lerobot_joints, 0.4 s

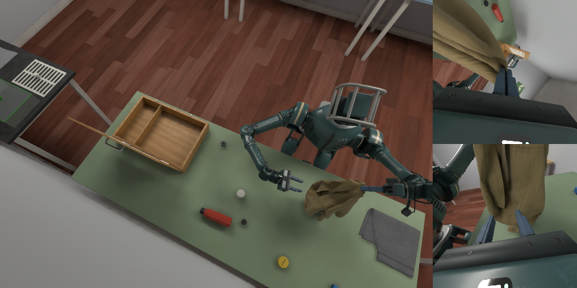R joints 77 48 -67 96 -33 62 -65, 451 -59 1000, -17 95 -25, 98 18 1, 44. L joints 120 35 -58 66 126 -85 -92, 464 108 1312, 24 -86 -46, 38 -35 86, 3. Torso joints 248. Base. Camera 906 -329 2235, -36 -19 -91, -44 90 -1
{"right_j1.pos": 77.4, "right_j2.pos": 48.5, "right_j3.pos": -67.2, "right_j4.pos": 95.9, "right_j5.pos": -32.6, "right_j6.pos": 61.6, "right_j7.pos": -65.5, "right_grip.pos": 40, "left_j1.pos": 119.9, "left_j2.pos": 34.9, "left_j3.pos": -58.0, "left_j4.pos": 66.3, "left_j5.pos": 126.2, "left_j6.pos": -85.2, "left_j7.pos": -92.1, "left_grip.pos": 2, "t1.pos": 247.7, "forward.pos": 0.0, "left.pos": 0.0, "turn_left.pos": 0.0}

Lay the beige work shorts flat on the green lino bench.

{"right_j1.pos": 76.4, "right_j2.pos": 39.6, "right_j3.pos": -68.6, "right_j4.pos": 89.3, "right_j5.pos": -30.5, "right_j6.pos": 65.0, "right_j7.pos": -70.3, "right_grip.pos": 40, "left_j1.pos": 120.1, "left_j2.pos": 34.7, "left_j3.pos": -58.0, "left_j4.pos": 66.0, "left_j5.pos": 126.3, "left_j6.pos": -85.3, "left_j7.pos": -92.2, "left_grip.pos": 0, "t1.pos": 246.3, "forward.pos": 0.0, "left.pos": 0.0, "turn_left.pos": 0.0}
